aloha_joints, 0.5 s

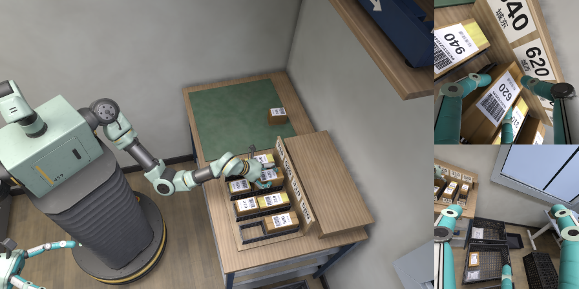R joints 73 56 -27 132 -128 88 -81, 484 -182 483, 73 58 -35, 61 -79 -5, 142, tips 0 -82 147, 71 41 147, -71 41 147. L joints 42 3 40 90 120 86 -18, 573 591 130, 41 65 -64, 33 55 77, 55, tips 0 33 147, 32 -17 147, -32 -17 147. Torso joints 384. Base. Camera 883 -16 1317, -40 39 -83, 70 71 -1
[0.741, 0.056, 0.705, 1.572, 2.095, 1.509, -0.314, 0.38, 0.000, 0.033, 0.147, 0.032, -0.017, 0.147, -0.032, -0.017, 0.147, 1.278, 0.979, -0.466, 2.304, -2.229, 1.536, -1.405, 1.00, 0.000, -0.082, 0.147, 0.071, 0.041, 0.147, -0.071, 0.041, 0.147, 0.384, 0.000, 0.000, 0.000]

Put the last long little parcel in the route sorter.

[0.702, 0.051, 0.713, 1.537, 2.135, 1.433, -0.249, 0.33, 0.000, 0.042, 0.147, 0.008, -0.018, 0.138, -0.007, -0.017, 0.138, 1.278, 0.979, -0.465, 2.304, -2.229, 1.536, -1.405, 1.00, 0.000, -0.082, 0.147, 0.071, 0.041, 0.147, -0.071, 0.041, 0.147, 0.384, 0.000, 0.000, 0.000]
